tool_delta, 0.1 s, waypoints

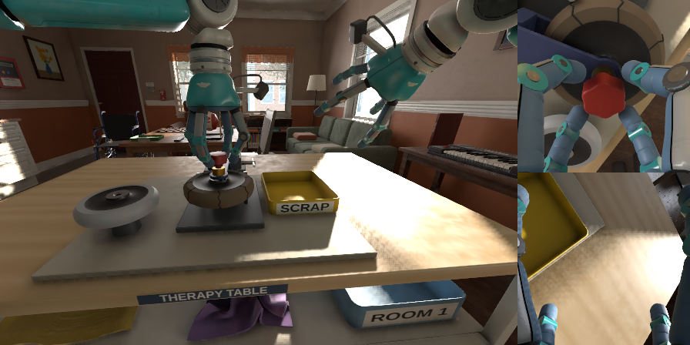R 180 19 404, -32 60 73, 92 0 40, 126, tips 0 -73 123, 72 0 123, 0 72 123, -72 0 123. L -71 90 325, 0 100 -1, 96 -1 -28, 41, tips 0 27 123, 27 0 123, 0 -27 123, -27 0 123. Camera 234, 0 35 94, 100 0 0

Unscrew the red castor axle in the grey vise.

R500499502 L500500500500500560499t500500500i500500500m500499500r501500500
